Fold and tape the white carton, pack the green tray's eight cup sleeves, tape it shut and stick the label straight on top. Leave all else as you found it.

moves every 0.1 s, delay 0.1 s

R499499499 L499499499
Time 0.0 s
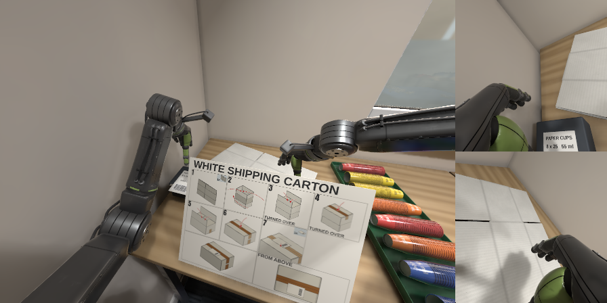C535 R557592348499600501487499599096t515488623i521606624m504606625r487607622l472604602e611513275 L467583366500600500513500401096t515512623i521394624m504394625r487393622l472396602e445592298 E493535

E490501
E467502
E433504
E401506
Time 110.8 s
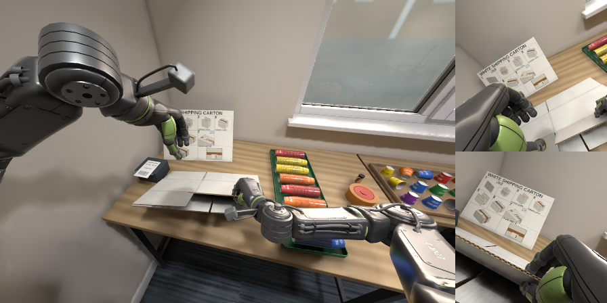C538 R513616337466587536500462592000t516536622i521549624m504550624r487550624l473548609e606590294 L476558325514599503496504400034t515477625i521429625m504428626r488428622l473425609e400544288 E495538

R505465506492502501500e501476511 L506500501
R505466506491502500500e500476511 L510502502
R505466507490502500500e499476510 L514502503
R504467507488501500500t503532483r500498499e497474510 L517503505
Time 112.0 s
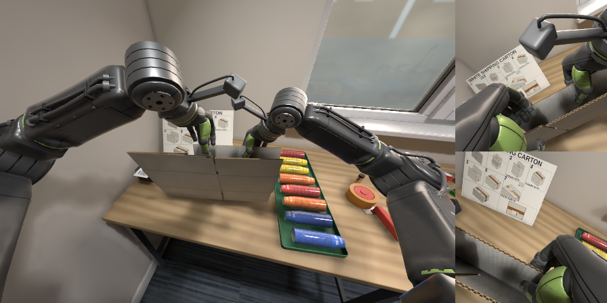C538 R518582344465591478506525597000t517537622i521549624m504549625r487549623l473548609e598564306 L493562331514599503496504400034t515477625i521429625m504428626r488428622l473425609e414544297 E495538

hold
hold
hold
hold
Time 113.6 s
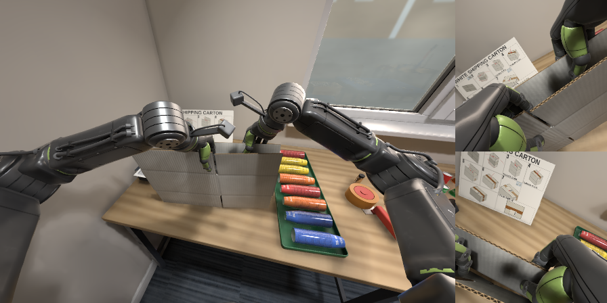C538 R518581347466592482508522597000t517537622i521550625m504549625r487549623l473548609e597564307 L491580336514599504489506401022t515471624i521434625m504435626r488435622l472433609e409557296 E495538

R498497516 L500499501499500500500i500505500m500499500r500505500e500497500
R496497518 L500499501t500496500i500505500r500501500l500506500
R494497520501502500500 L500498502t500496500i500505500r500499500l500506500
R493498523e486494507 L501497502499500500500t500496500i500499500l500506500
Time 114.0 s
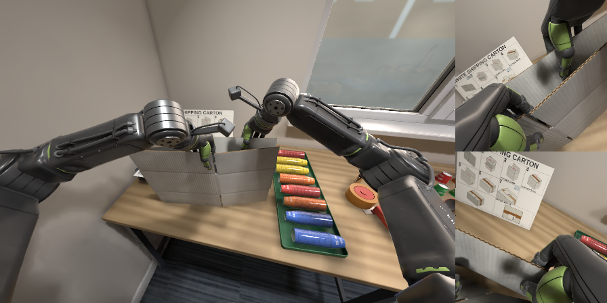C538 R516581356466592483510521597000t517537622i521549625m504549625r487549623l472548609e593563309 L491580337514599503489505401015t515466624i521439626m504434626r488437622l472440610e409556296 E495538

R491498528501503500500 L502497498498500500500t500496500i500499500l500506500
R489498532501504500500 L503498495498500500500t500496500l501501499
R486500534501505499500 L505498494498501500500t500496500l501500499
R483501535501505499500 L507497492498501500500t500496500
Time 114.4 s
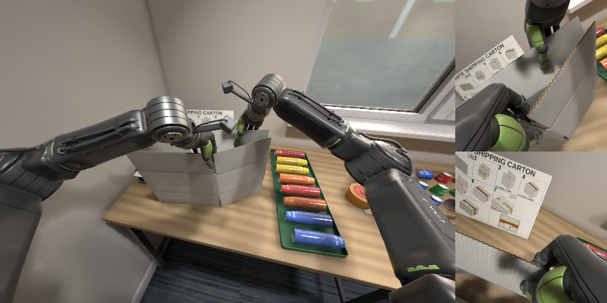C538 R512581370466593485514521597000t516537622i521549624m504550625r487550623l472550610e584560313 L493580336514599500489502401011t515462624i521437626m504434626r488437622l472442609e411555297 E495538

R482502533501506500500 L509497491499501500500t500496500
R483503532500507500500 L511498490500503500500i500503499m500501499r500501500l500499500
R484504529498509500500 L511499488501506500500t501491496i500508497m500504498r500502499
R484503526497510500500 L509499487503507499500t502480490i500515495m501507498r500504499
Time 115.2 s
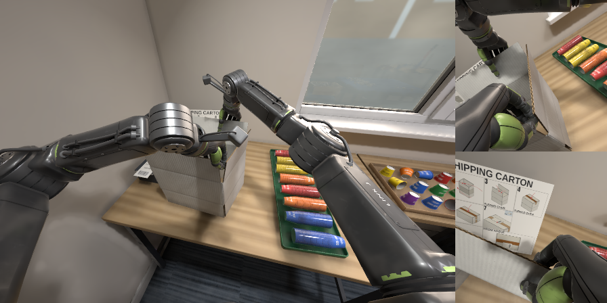C538 R497583392463592486532527591000t517537622i520549624m505549625r488550624l472550610e554554316 L500579329515599502476506403000t517446619i520440625m505442623r487441620l472440609e413555298 E495538

Re482489497 Lt503479486i500521491m500505498l501503499
R504498498 L501499499500500500500t503480487
R515497492501500500500 L497499501499498500500r501502500
R521498486502497499500t502523490i499482491m500494496r500498499 L494499503498496500500t502485492i496514495m500503499r500502500l500501500
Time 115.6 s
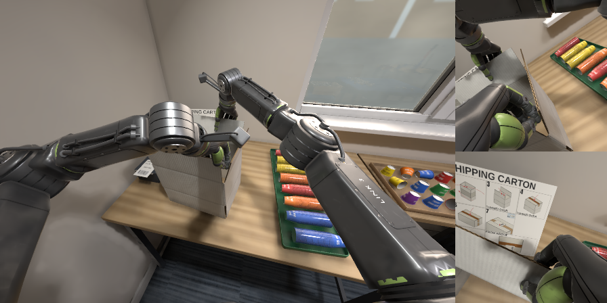C538 R496582393462592487532526591000t517537622i520549625m505549624r488549623l472549609e551550316 L500578329515599503475506403000t517445618i525443624m504443623r488442620l473441609e414555298 E495538

R524500479503494499500t501508497i500494497m500498499r500499500l500499500 L494501504496494501500t501495498i497503499m500501500r500501500
R524501473504492499500t500499500i500501500m500501500r500501500l500501500 L494502504495492501500t501501500i500496501m500499500r500499500l500499500
R522500471504493499500t500497500i500503500m500503500r500504500l500503500 L494501503495493500500t501503500i501496500m500497500r500497499l500498500e501496500
R518499472503494499500t500499500i500501500m500501500r500502500l499502500 L495500503496494500500t500500499i501500500m500500499r500500499l501500500
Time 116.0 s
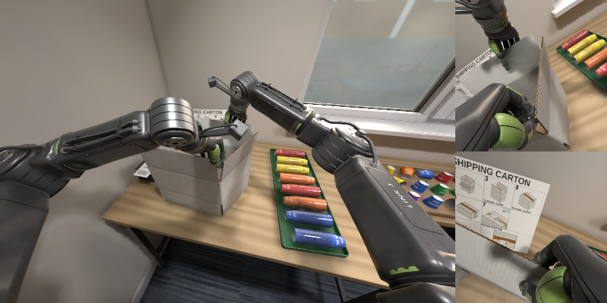C538 R506583383465593489524520595002t517535622i520552625m505551625r488550623l472550609e572555316 L497579330514599498484500401000t517447619i524439625m504441623r488440621l472439609e413554298 E495538

R513498476501496500500t500498500i500502500m500503500r500503500l500504500 L495498503498496500500t500501500i500499500m500498500r500498500l500499500
R509500482500498500500t500494500i500509499m500510500r501510500l500508500 L496499501t500509502i500494500m500494501r500494501l500493500
R506499488t499488501i500515500m500515500r501518499l500517500 L497498500t499523505m500491502r500492501l501493499
R503499493t499492502m500513501r500518500l500512500 L499498499500500500500t499530505i498495500m500494502l500491499
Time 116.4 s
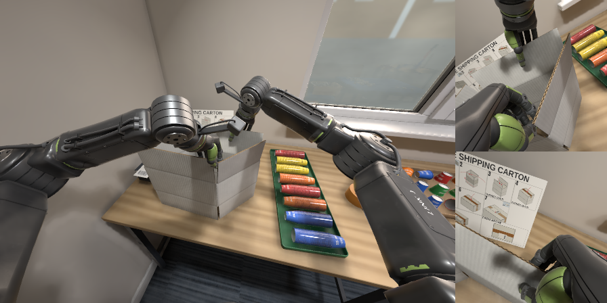C538 R510583376466593490520518596016t516529622i521560624m505561625r488561623l472560610e581557314 L496580331514599496488498401006t516456621i524434625m504436624r488434621l473434609e413554298 E495538

Rt499497502m499507501r499508498l501511500 L499498499t499528503m500497501l500495500
Rm499503500 Lt499522501i498499500
Rt499502500 Lt500516500m500499500
Rt499503500i500501500 Lt500510500i499499500
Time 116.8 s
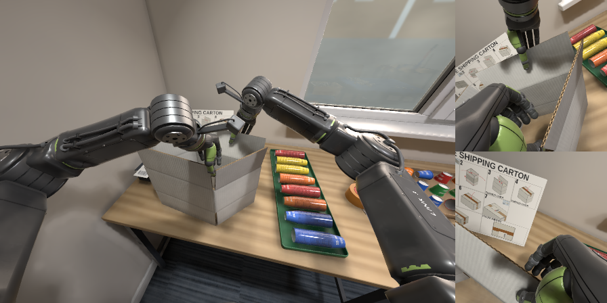C538 R510583376465593489520519596030t515523625i521568625m504568625r487569621l473570610e581558314 L495579332514599496488498401036t515483623i522432625m504433625r487432621l473429609e413554298 E495538

Lt500505501
Rt499504499 Lt500502501
Rt499504499 Lt500499501
Rt499505499 Lt500497501
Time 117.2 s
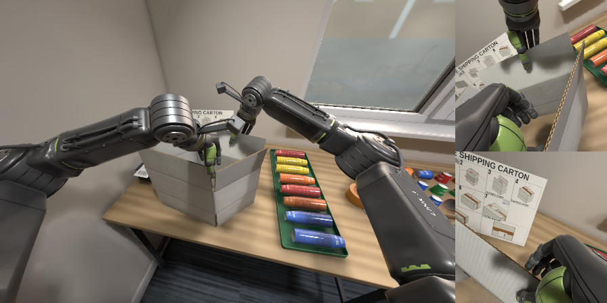C538 R510583376466593489520519596030t515524625i521568625m504568625r487569621l473571610e581557314 L495579332514599496488498401038t515485624i521432625m504432625r487432621l473429609e413554298 E495538

Lt500496501
Lt500495501
Lt500495500
Lt500495500
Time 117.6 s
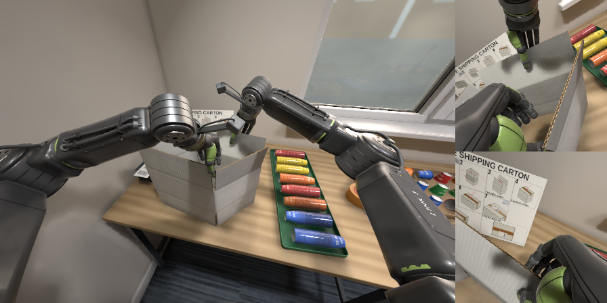C538 R510583376466593489520519596027t514526624i521568625m504568625r487569621l473571610e581558314 L495579332514599496488498401032t515479625i521432625m504432625r487432621l473429609e413554298 E495538

Lt500496500
Rt500502499 Lt500497500
Lt500498500
Rt501500500
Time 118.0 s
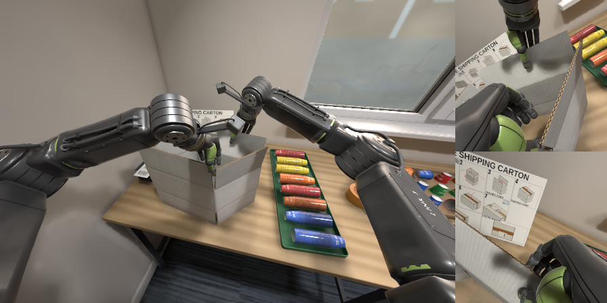C538 R510583376466593489520519596026t515527624i521568625m504568625r487569621l473571610e581558314 L495579332514599496488498401028t515474625i521432625m504432625r487432621l473429609e413554298 E495538

hold
R501499498 L499500499
R504499496 L488500502499501498500t501500500
R509499494501502500500t500499500 L475500505499501496500
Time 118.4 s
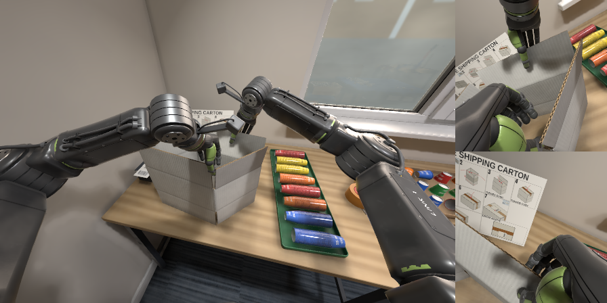C538 R511583375466593489520519596027t516526624i521568625m504568625r487569621l473571610e581558314 L495579332514599496488497401027t515474625i521432625m504432625r487432621l473429609e413554298 E495538

R513498492501503499500t499500500 L461500507498502494500
R516498490501503499500 L452500509498503492500t499502500
R518498488502503500500t498502500 L446501511497504491500
R520498488502504500500t498502500i500497501m500498501r500497500l500498500 L444501512497504491500t498501500i500503500m500502500r500502500l500503500
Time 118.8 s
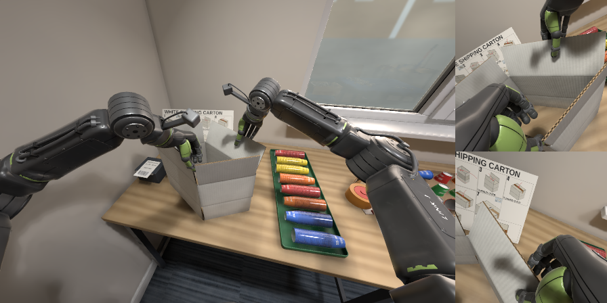C538 R517583372466594492524517595030t516523625i521568625m504568625r487569621l473571610e587558312 L477580336523597492484496401026t516473624i521432625m504432625r487432621l473428609e399560288 E495538

R521498489501504499500t499509498i500497500m500499500r500495500l500495500 L445501512497503492500t499491498r500505500l498500500e469509464
R520499490501503499500t499521495i500492498m500496499 L448502511497502492500t501480495i500507498m500503499l497501500
R517500492501503499500t499527491i500490496m500495497 L455502510497502493500t502469489i499513496m500506498
R514501493501502499500t497516495i500495498m500498499 L463503509497501494500t503465484i499517494m500509497
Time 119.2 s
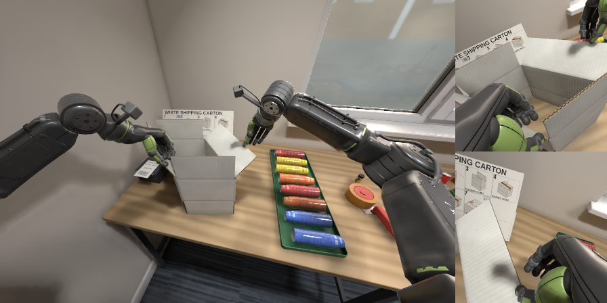C538 R525583368466594497530514594008t518539621i521560623m504564624r487564621l473566610e597559308 L453580341535593486477494403005t517458620i521440623m504436624r488436621l474427609e383565271 E495538

R507500495t499506499i500497500m500497500r500497500l500497500 L480501505t503477488m500508497r500503500l499502500
Rt499500501i500499500 L494499500t502485492i500512495m500506498r500503500l500502500
R501498498500500500500t498489505i500502502m500498501r500497500l500497500 L501498498500500500500t502487493i500514495m500504499l500502500
Rt498488504i500503502m500500501 Lt502487493l500502500
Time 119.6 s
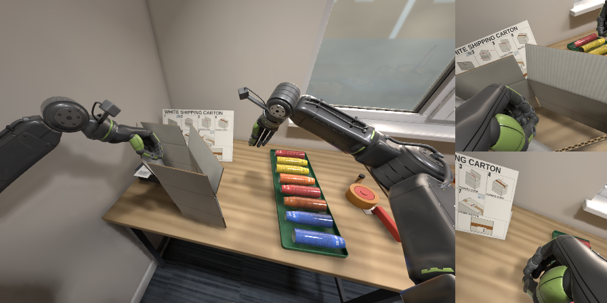C538 R527583366466594498531514594002t517543621i521558623m504562624r487561621l473563610e599560307 L448581342538591485476494403000t516447616i521441623m504444621r488439621l473430609e382566268 E495538

Rt500504499i500498500m500498500 Lt502489495i499513496m500502500
Rt500497501i500501500m500500501 Lt502492497i499511497m500501501
Rt501509497i500496498m500498499 Lt499519508i500499502m500496504l500507500
Rt499493502i500503501m500501500 Lt499519507i500498502l500504500
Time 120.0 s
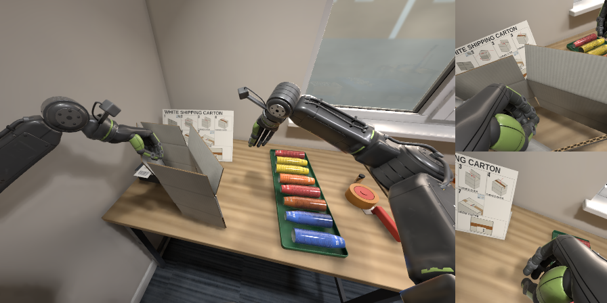C538 R527583366466594497531514594006t516539622i521559624m504561625r487561621l473562610e599560307 L448581342538591485476494403000t516450619i521442625m504444623r488439621l473432609e382566269 E495538

Rt500504499i500498500m500498499r500496500l499497500 Lt499509505i500502501m500502502r500504500l500505500
Rt499497503i500500502m500497501l499494500 L502499502i500505500m500505500l500505500
Ri500498501r500495500l500494500 L503499504i500507499m500506499r500504500
Rt499499502i500497501m500496501r500495500l500494500 Lt500496500i500507500m500505500r500504500l500505500
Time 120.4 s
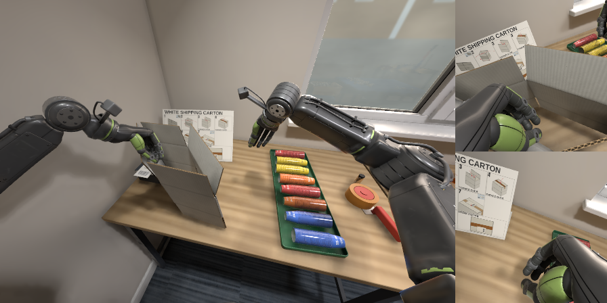C538 R527583366466594498531514594005t515538624i521558625m504558625r487557621l472557610e599560307 L448581343538591485476494403000t515460624i521445626m504446625r488443621l473439609e383566270 E495538

R500499501t500504500i500495500m500495500r500495500 L502498499t500495499i500503499m500501500r500506500l500508500
R498499508t500505500i500494500m500495500r500496500 L506498494502499499500t502482493i499510496m500505498
R496498516500499500500i500494500m500495500 L511498490504499499500t503471487i498517492m501508496
R494498521t501515495i500491497m500496498 L515498488505500499500t503478491i499511495m501506498
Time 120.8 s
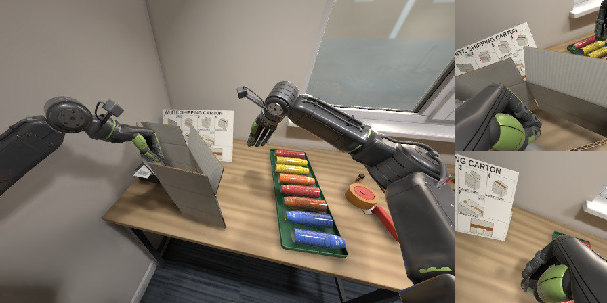C538 R526583369466594497531514594000t515541625i521554626m504553625r487552621l472554610e597560307 L450581342539591487477496403000t514457624i521450625m504450625r488449621l473446609e383566269 E495538

R490497523t503529486i499484492m500492496 L519498487505500499500t502492497i500503498m500502499
R486497523t503528487i499485493 L522497486505501498500t501500500i500499500m499500500
R483497522501500501500t503520491i498488495m501495498 L525497485506501498500t500499499i499502499m499501500
R480498518t502508496i497494497m501498499 L527499484507501499500t501491497i499507498m500503499
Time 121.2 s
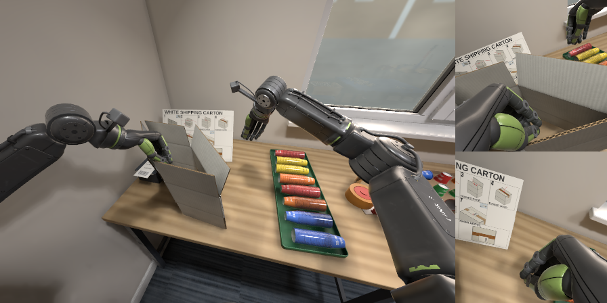C538 R520582381466594497530514594000t514551622i524550625m503551625r487551621l472553610e586558312 L460580336541591495476505403000t514456624i522447626m504449625r488449621l473447609e382567267 E495538

R477498514t501496501i498500500m501500500 L530500485507500499500t503478490i498514494m501507497
R474498511501499500500t501496501 L532500487507500498500t505466481i497521490m501510495
R473499507i500498500m499500500 L532501489507499498500t505471484i497518491m501509495
R472500503500498501500t500497500i500498500m499500500 L532502492507498498500t505475487i497517492m501508495
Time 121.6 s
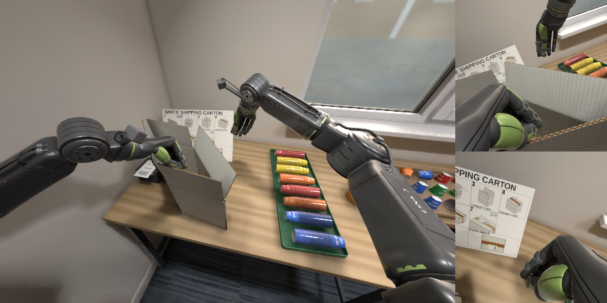C538 R509582386466594497529514595000t514548622i523553626m504552625r487551621l472553610e574557316 L474581331542590505476516404000t513450622i521449625m502450625r488449621l473447609e384569271 E495538

R473500500501496501500e479497503 L532501496507497498500t505481490i498514493m502507496
R475499497501495501500i500499500e483495502 L531501499507496499500t505483491i500513494m502506497
R477499494500494500500e484497501 L529502501507495499500t504488494i502511496m501505498
R479499492500495500500t500498500 L527502503506495499500t503492495i502509497m501504498
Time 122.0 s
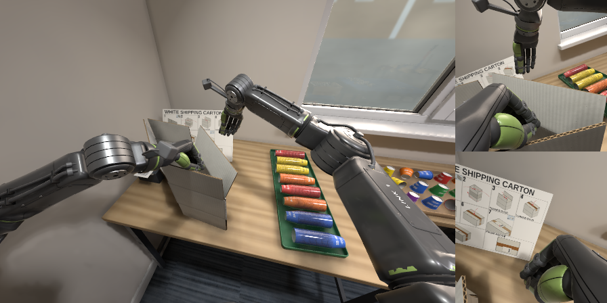C538 R497582386465594494521514597000t513547622i523552626m503551625r487551621l472553610e566555317 L487582332544588517482527405000t514450621i524449625m503449626r488449621l473447609e392573280 E495538

R482500491501496500500m500501501 L523502504506496499500t501500498i498503499m500502499
R485499491501496501500 L519502505505496500500t500505500i498500500m500501500
R490499492500496501500 L514501504504497500500i499500500
R499499497 L505500499e504500503
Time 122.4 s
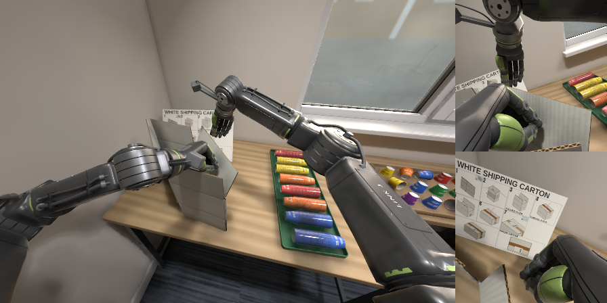C538 R490583382465594493515513598000t513546621i523552626m503552626r487551621l472553610e562556317 L495583334543586526488534407000t513454621i523449626m503450625r488449621l473447609e400576287 E495538

R508498504 L494499493500499500500e493497495
R517498511 L484497489498499500500e485495488
R524499513500501500500 L478497489495500500500
R530500513 L474497493492501501500
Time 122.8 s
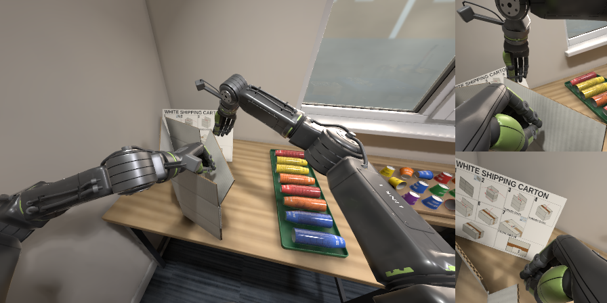C538 R495582386465594493515513598000t513546621i523552626m503552626r487551621l472553610e564556317 L490582331543587524489532406000t513454621i523449626m503450625r488449621l473447609e396574284 E495538

R533500512500502499500 L472497499488500502500
R532502509500502499500 L472498505485500502500
R529504505500502499500 L475499509485500502500
R522504502 L482500509488500501500
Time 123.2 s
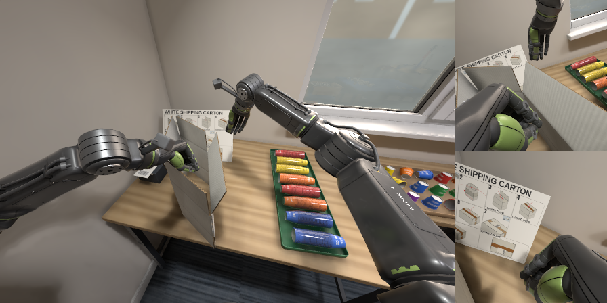C538 R510583391466594493518513597000t513546621i523552626m503552626r487551621l472553610e572557316 L477582332541591505488510401000t513454621i523449626m503450625r488449621l473447609e388569276 E495538

R515502500499501500500i501501500m500500499 L488500506491500501500i501500500m500499500
R507500499t500495501i500503501m500502500r500503500l500502500 L494500502t500505501i501497501m500497500r500497500l499497500
Rt500489502i501509502m500506500r500507500l500505500 L499499500499500500500t500511502i501492502m500492501r500493500l500494500
Rt500486501i501509500m499508500r500509500l500509500 Lt499515502i501488502m500491501r500491500l500492500
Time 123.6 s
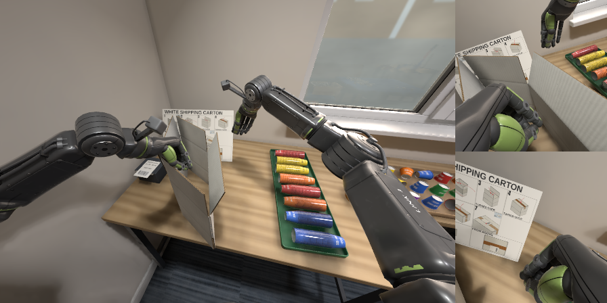C538 R514584391466594493519514597000t513541622i523554627m503554626r487554621l472555610e574558315 L473582334540591497488502401000t514458622i524445627m503447626r488446621l473444609e388568276 E495538

Rt501490501i500511501m501506500 Lt500511501i500489501m501492500l500493500
Ri499507500 Lt501506501i499495500
Rt501499501i498502499 Li498501499
Lt501500501i498503498
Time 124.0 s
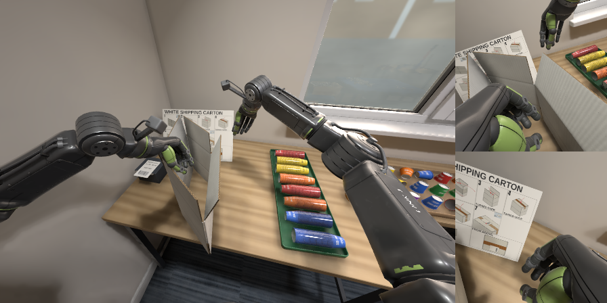C538 R514584392466594493519514597015t514531623i522563627m504560626r487560621l472563610e574558315 L473582334541591497488502401017t514469623i523437627m504439626r488440621l473438609e388568276 E495538

Rt501494501i499506499m500508500r500508500l500508500 Lt501506501i499494499m500493500r500492500l500492500
Rt501493501
Lt500505500i500494500m500494500r500493500
Rt500498500i499502499 Lt500502500i499499499
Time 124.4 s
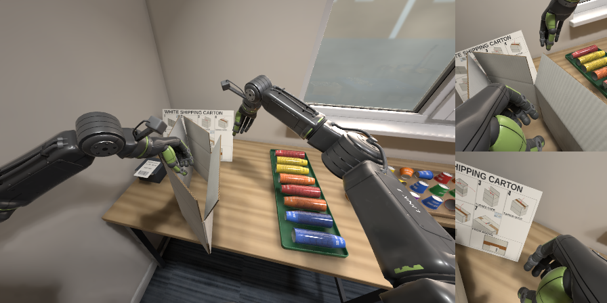C538 R514584392466594493519514597027t515526625i522568626m504568626r487568621l472570610e574558315 L473582334541591497488502401028t515474624i522431626m504432626r488432621l473430609e388568276 E495538

Rr500501500
hold
Lt501501500
hold
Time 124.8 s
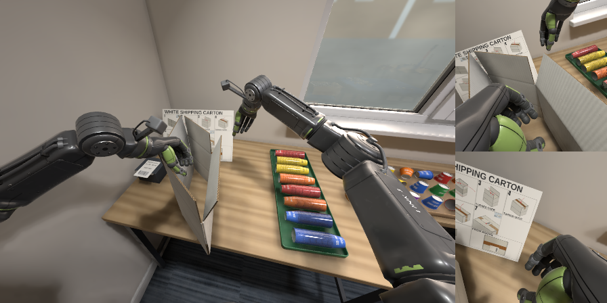C538 R513584391466594493519514597028t515526624i521569625m504568626r487569621l472571610e574558315 L473582334541591497488502401028t515475624i521432625m504431626r487431621l473430609e388568276 E495538

hold
hold
Lt499500500
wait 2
L501499498
hold
L501499499
hold
Rt500498500i500501500m500502500r500501500l500502500
R502490499t500497500i500503500m500503500r500503500l500503500 L502493500
R502476499e496483500 L504482502t500501500i500499500m500499500r500499500l500498500
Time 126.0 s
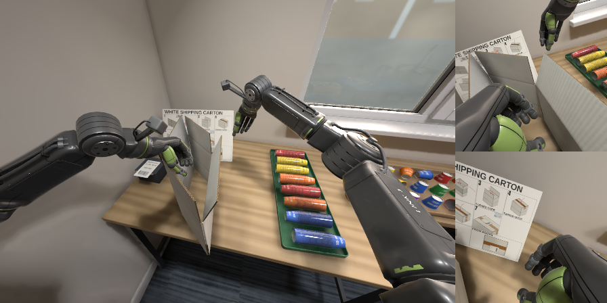C538 R514584391466594493519514597029t515525624i521569625m504569626r487569621l472572610e574557315 L473582334540591497488502401029t515475624i521432625m504431626r487431621l473430609e388568277 E495538

R501463499e493477499 L505471503
R501457498 L505463502i500498500r500499500
R502464496500500499500 L501464503503507502500t500502500i500497500m500498500r500498500l500498500
R504476493501500497500 L496471505508518504500i500498500
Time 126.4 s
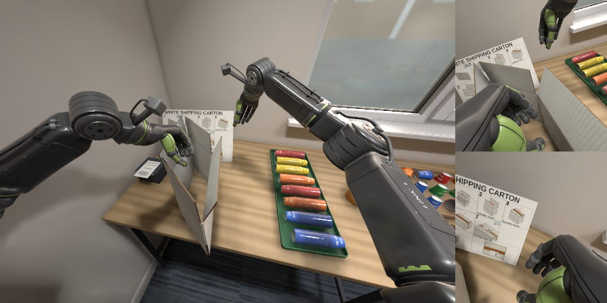C538 R514571392466594493519514597034t515523624i521572625m504571626r487572621l472573610e572550315 L475571335541591497488502401030t515476624i521431625m504430626r487430621l473428609e391563281 E495538

R506485492501499496500 L490477506511525505500
R507489491501499497500 L486480507511527506500
R509491490501499498500 L483483508510527507500
R510492490500499498500 L482486509509527508500
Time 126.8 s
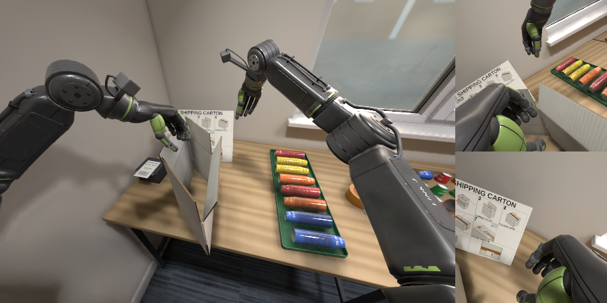C538 R516563389471595494519512597034t515523624i521572625m504571626r487572621l472573610e573546315 L470561338532595498456513411034t515477624i521429625m504429626r487428621l473426609e392561281 E495538

R511494490500499498500 L482490510509528508500
R511496491500498499500 L482495510508528508500
R510498491 L481500511507527509500
R510499491499498501500 L483503511506527509500
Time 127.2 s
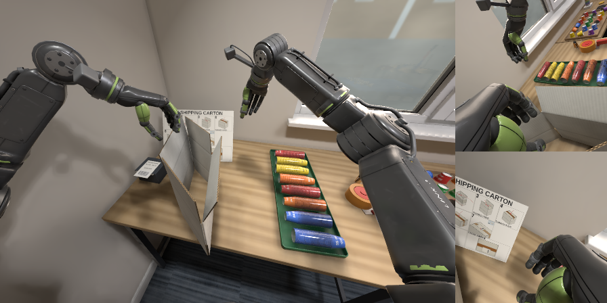C538 R521561384473596494517511598034t515523624i521572625m504571626r487572621l472573610e579545313 L460557343518598499419514443034t515477624i521429625m504429626r487428621l473426609e396559286 E495538

R509499491 L486507511505527508500
R510499492500498501500 L488510511505527507500
R509499492500498501500 L491513510504526507500e518493513
R508500493500498502500 L494514509503523507500
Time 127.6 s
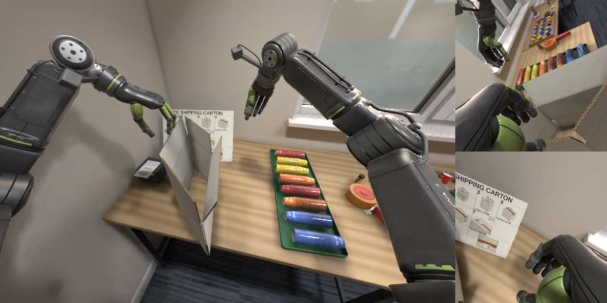C538 R524561381472596493515512598034t515523624i521572625m504571626r487572621l472573610e583547312 L454560348508600501403508476034t515477624i521429625m504429626r487428621l473426609e401558290 E495538

R507500493499498502500 L497518505502516505500
R507500493499498502500 L499525501501507502500
R506500493 L499529499
R506500494500499502500 L499527498
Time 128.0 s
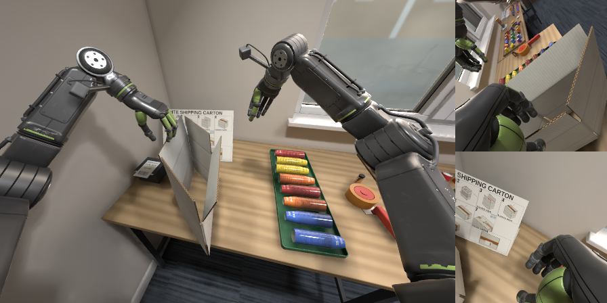C538 R527561379470595491512513598034t515523624i521572625m504571626r487572621l472573610e587548311 L452569351501600502400501501034t515477624i521429625m504429626r487428621l473426609e405558293 E495538

R506500494500499502500 L500523498
R506500495500498502500e506500498 L501519499
R504500496 L501511499
hold
